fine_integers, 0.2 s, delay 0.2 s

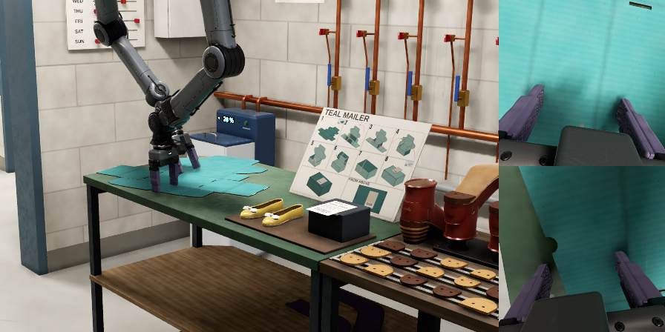R 80 -15 819, 5 1 -100, 97 23 5, 82. L 288 118 819, 12 -41 -91, -96 -27 0, 94. Base. Camera -1323 -1802 1405, 69 69 -23, 71 -71 1
8002,-1464,81876,19288,24414,598,8242,28818,11793,81940,22598,-17110,5032,9385,0,0,0

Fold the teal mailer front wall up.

9219,-1175,81272,19362,24442,648,8242,28327,11710,81054,22624,-17107,4955,9400,-1,-6,-2
